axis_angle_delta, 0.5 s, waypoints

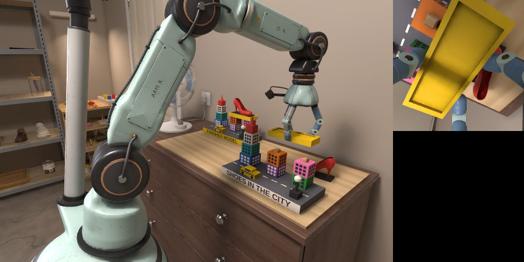R 469 -134 1050, -1 1 -100, 100 1 -1, 62, tips 0 -45 147, 30 19 146, -31 19 146. Base. Camera -187 -481 1275, 58 76 -30, 79 -61 -1

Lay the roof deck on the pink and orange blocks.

position: -0.8 -0.5 -0.6; rotation: -0.27 0.26 -0.93 0.5; gripper: 4.6; thumb: 0.0 1.9 -0.4; index: -0.3 -1.3 -0.2; middle: 0.3 -1.3 -0.2
base: 0.0 0.0 0.0
